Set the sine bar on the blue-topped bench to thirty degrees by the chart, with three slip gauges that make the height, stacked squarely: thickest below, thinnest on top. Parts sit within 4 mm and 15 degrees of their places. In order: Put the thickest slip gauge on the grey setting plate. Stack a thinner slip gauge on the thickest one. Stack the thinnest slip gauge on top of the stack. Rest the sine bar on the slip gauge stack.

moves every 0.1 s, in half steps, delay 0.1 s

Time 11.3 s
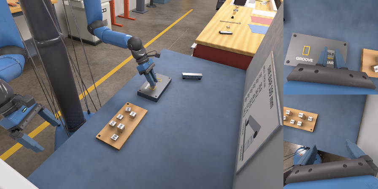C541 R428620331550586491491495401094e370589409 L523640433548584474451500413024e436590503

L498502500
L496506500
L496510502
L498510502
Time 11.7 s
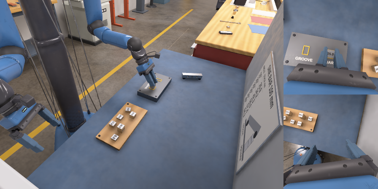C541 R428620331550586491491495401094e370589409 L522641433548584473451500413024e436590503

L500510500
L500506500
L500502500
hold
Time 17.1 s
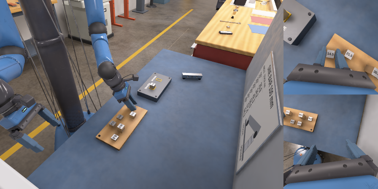C541 R428620331550586491491495401094e370589409 L496650398551586495490500400024e444586477

hold
L498500500
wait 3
L500488500
L502472500
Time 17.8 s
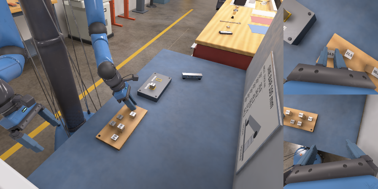C541 R428620331550586491491495401094e370589409 L496649398551586495490500400023e444586477

L504446504500502500500
L506428512500506500500
L522432534502512502500
L543446558502520502500
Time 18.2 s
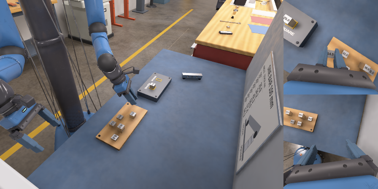C541 R428620331550586491491495401094e370589409 L497637399550586493486500401023e444588481

L553464574500524500500
L557478581500526500500
L559484581500528500500
L557484579500526498500
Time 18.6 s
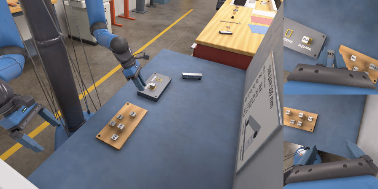C541 R428620332550586491491495401094e370589409 L510629416547587484468500405023e442590495

L553492576500522498500
L549504570500518498500
L532522546500512498500
L514538524
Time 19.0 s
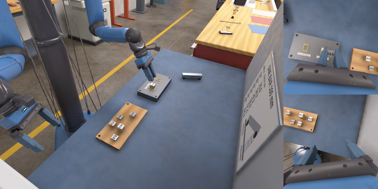C541 R428620331550586491491495401094e370589409 L521629432544586476453499412023e438590501

L506534508
L500522500500500498500
hold
L498502502
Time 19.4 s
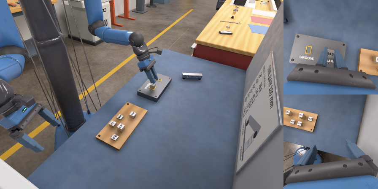C541 R428620331550586491491495401094e370589409 L522636433545586476452500412023e437590502

hold
hold
hold
L500504500
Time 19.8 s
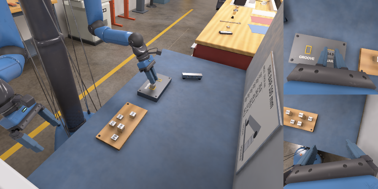C541 R428620332550586491491495401094e370589409 L522636434545586475452500412023e437590502

L498508500
L498510500
L500510500
L500510500
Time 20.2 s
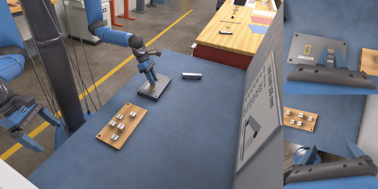C541 R428620331550586491491495401094e370589409 L522638434545586476452500412023e437590502

L500506500
L500502500
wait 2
L500502500500502500513
hold
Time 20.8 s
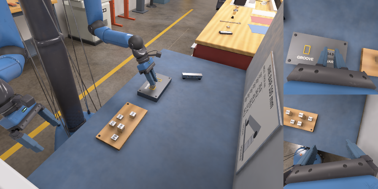C541 R428620331550586491491495401094e370589409 L522639434545586475452500412023e437590502

hold
hold
hold
hold
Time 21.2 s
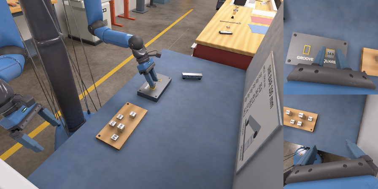C541 R428620331550586491491495401094e370589409 L522639434545586475451500413036e437590502

hold
hold
L498486502
L494472500
L482454492
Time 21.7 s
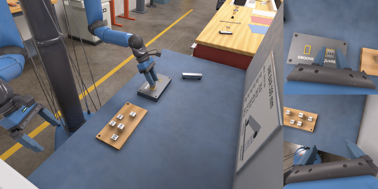C541 R428620331550586491491495401094e370589409 L522636434545586475451500413036e437590502

L470442480
L454458454
L441484431
L435498421500498500500
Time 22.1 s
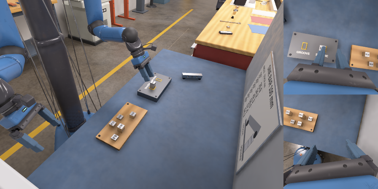C541 R428620332550586491491495401094e370589409 L512627424545586475451500413036e438590501

L433502419
L433502419498500500500
L435502419
L433502419
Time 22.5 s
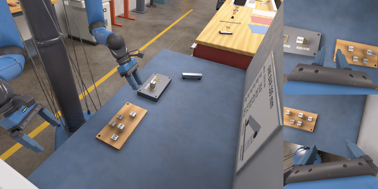C541 R428620331550586491491495401094e370589409 L497628406546585475452500412036e440590494

L433502421
L435506421498500500500
L439512425
L449522438500500500500
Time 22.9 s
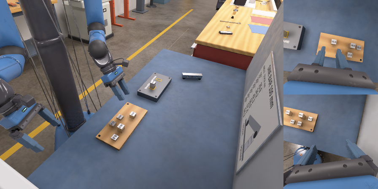C541 R428620331550586491491495401094e370589409 L482630389546585475452500412036e440588482

L464530456
L478528476
L492520492
L500512500
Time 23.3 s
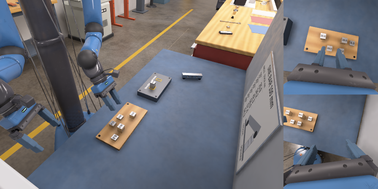C541 R428620331550586491491495401094e370589409 L476636382546585475453500412036e440587476

hold
hold
hold
hold
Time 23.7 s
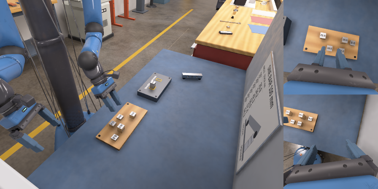C541 R428620331550586491491495401094e370589409 L477636382546585475452500412036e440587476

L506508498
L514518496
L522532492500502500500
L524544490
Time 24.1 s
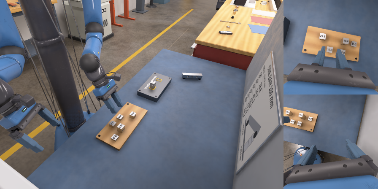C541 R428620332550586491491495401094e370589409 L479641381546585475452500412036e441586475

L516540494
L506532498
L502524500
L500516500
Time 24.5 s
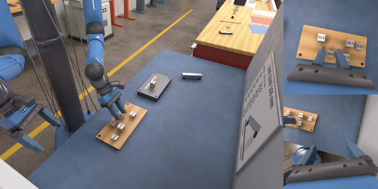C541 R428620331550586491491495401094e370589409 L482649380546585475452500412036e442585473

L500508500
hold
hold
L500498500500500500464
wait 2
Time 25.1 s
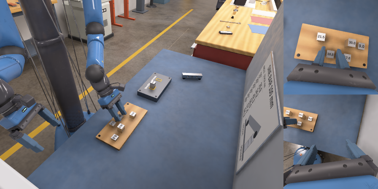C541 R428620331550586491491495401094e370589409 L482649380546585475452500412036e442585473

hold
hold
hold
hold
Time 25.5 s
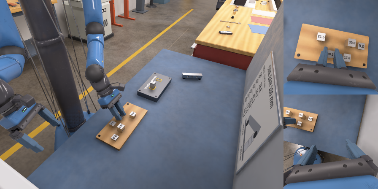C541 R428620331550586491491495401094e370589409 L482649380546585475452500413023e442585473

hold
L500488500
L500470500
L500444500
L502424506
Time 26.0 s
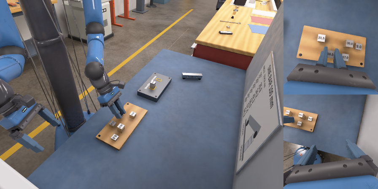C541 R428620331550586491491495401094e370589409 L482643380546585474451500413023e442586474

L518422526
L536434548
L553456568
L561478581
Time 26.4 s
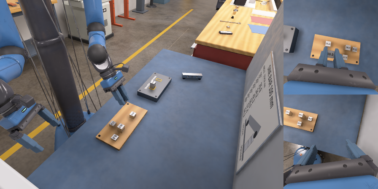C541 R428620331550586491491495401094e370589409 L489628389546585474451500413023e442588481

L563488587
L563488585
L563488583
L563488583
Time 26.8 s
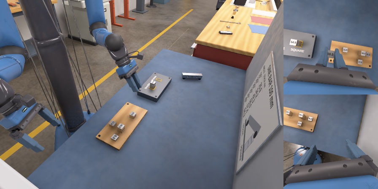C541 R428620332550586491491495401094e370589409 L503626408545585474451499413023e441590494

L563488585
L561490583
L557498579
L553508570
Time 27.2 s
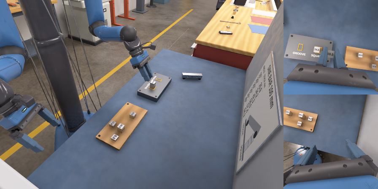C541 R428620331550586491491495401094e370589409 L517624427545585474451500413023e439590500

L534526548
L516540524
L504534508
L500522500
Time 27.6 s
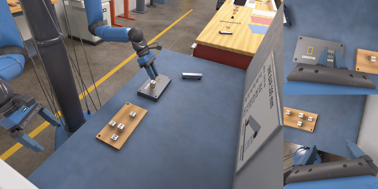C541 R428620331550586491491495401094e370589409 L523631434546585474452500413023e437590502

hold
L500502500
hold
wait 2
L498502500
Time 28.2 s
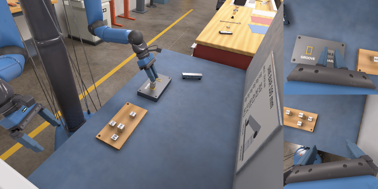C541 R428620332550586491491495401094e370589409 L523632433546585475452500412023e437590502

L498506500
L500510500
L500512500
L500508500
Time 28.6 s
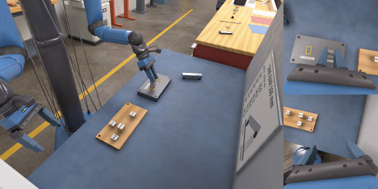C541 R428620331550586491491495401094e370589409 L522634433546585475452500412023e437590502

L500506500
hold
hold
hold
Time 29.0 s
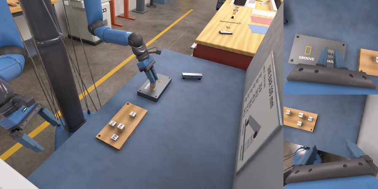C541 R428620331550586491491495401094e370589409 L523635433546585475452500412023e437590502

L498502500500500500513
hold
hold
hold
hold
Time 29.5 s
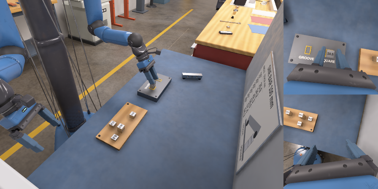C541 R428620331550586491491495401094e370589409 L522635433546585475452500412036e437590503

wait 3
L500486502
L500470504500500500514
L508452512
L522442524500496500500
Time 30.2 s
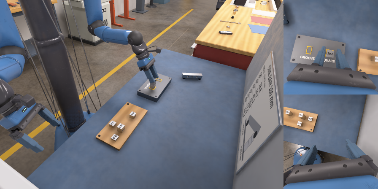C541 R428620331550586491491495401094e370589409 L522631434546585475452500413036e437590502

L552462540500490500500
L580490551500484500500
L593504555502478498500
L595510555502476496500
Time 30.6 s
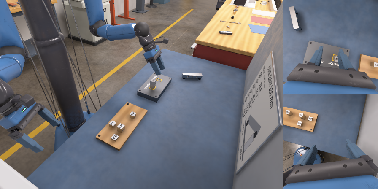C541 R428620331550586491491495401094e370589409 L536624443548585479460500408050e444590498

L595510557500474496500
L593508557500472494500
L593508557500474494500
L593508557498474494500
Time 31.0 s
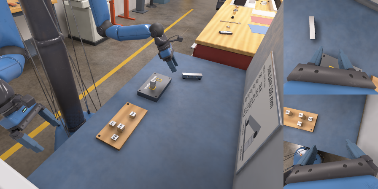C541 R428620331550586491491495401094e370589409 L557627455554583489479501402050e455588495

L593510555498476492500
L588514553500480492500
L572522543500486496500
L552528532500490496500
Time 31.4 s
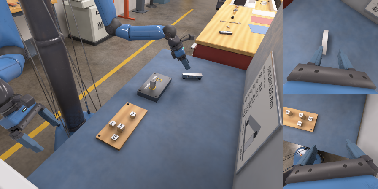C541 R428620331550586491491495401094e370589409 L577630467559581497495500400050e468584493

L528528518
L510522506
L502510500
hold
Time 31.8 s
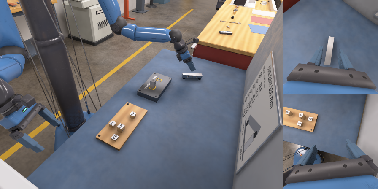C541 R428620331550586491491495401094e370589409 L583635470560580499498500400050e471583493

hold
hold
hold
L504510500
L510520502
